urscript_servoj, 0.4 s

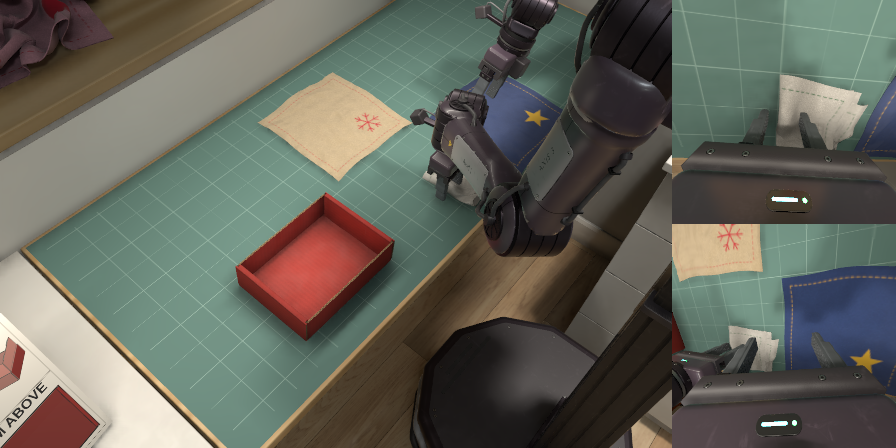R joints 35 54 -72 97 -47 -22 -68, 408 -187 105, 13 27 -96, 3 -96 -26, 78. L joints 6 5 -42 73 -29 -69 -110, 351 -15 17, 0 -7 -100, 0 -100 7, 44. Torso joints 921. Base. Camera -25 783 979, 39 -47 -79, -74 -67 3
servoj([0.6153, 0.9386, -1.2576, 1.6897, -0.8250, -0.3787, -1.1843]) # right
rq_move(74) # right
servoj([0.0976, 0.0816, -0.7293, 1.2755, -0.5077, -1.2018, -1.9276]) # left
rq_move(153) # left
set_torso([0.921])
set_base([0.000, 0.000, 0.0000])

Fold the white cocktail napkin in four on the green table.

servoj([0.0940, 0.0853, -0.7253, 1.2816, -0.5115, -1.2031, -1.9275]) # left
